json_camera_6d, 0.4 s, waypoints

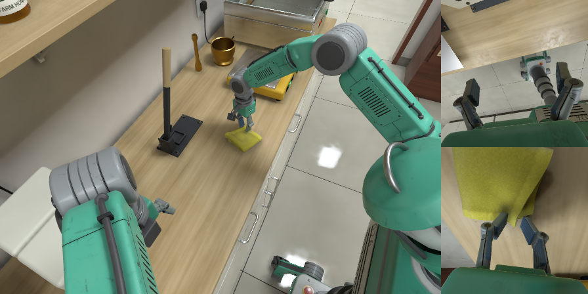R 99 -84 1062, 10 64 76, -64 -54 54, 26. L -132 173 477, 5 60 80, 48 -72 50, 116. Base. Camera 828, -4 -60 -80
{"right": {"position": [0.099, -0.084, 1.062], "rotation": [-0.762, 0.540, -0.358, -0.640, -0.543, 0.544], "gripper": 0.026}, "left": {"position": [-0.132, 0.173, 0.477], "rotation": [-0.874, -0.364, 0.321, 0.483, -0.715, 0.505], "gripper": 0.116}, "base": [0.000, 0.000, 0.000]}

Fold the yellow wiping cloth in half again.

{"right": {"position": [0.099, -0.081, 1.065], "rotation": [-0.762, 0.538, -0.359, -0.641, -0.553, 0.532], "gripper": 0.026}, "left": {"position": [-0.132, 0.173, 0.477], "rotation": [-0.874, -0.363, 0.323, 0.483, -0.715, 0.506], "gripper": 0.116}, "base": [0.000, 0.000, 0.000]}
